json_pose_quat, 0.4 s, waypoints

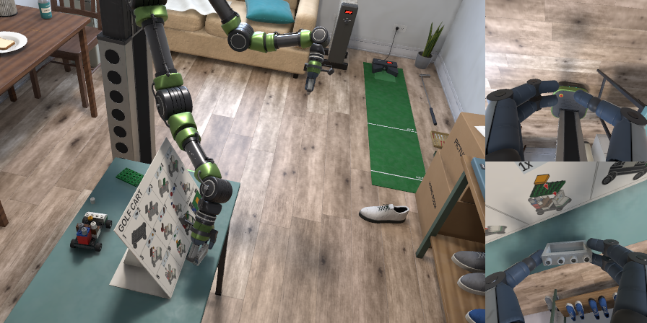R 466 -706 42, 0 0 -100, 19 98 0, 57, tips 0 -37 137, 12 37 139, -12 37 138. L 659 148 206, 0 0 -100, 5 -100 0, 20, tips 0 19 129, 12 -18 131, -12 -18 131. Base. Camera 699 -1509 1142, -13 75 -64, 96 25 10
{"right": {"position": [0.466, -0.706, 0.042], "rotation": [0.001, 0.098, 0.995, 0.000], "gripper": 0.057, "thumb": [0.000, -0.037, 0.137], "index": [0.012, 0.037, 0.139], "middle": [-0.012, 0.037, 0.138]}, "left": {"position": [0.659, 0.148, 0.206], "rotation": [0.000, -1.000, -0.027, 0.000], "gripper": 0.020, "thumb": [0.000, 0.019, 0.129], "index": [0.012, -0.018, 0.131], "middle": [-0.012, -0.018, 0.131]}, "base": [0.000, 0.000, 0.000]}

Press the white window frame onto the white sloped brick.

{"right": {"position": [0.457, -0.698, 0.190], "rotation": [0.010, 0.191, 0.982, 0.009], "gripper": 0.042, "thumb": [0.000, -0.028, 0.135], "index": [0.012, 0.028, 0.137], "middle": [-0.012, 0.028, 0.137]}, "left": {"position": [0.658, 0.148, 0.206], "gripper": 0.021}}
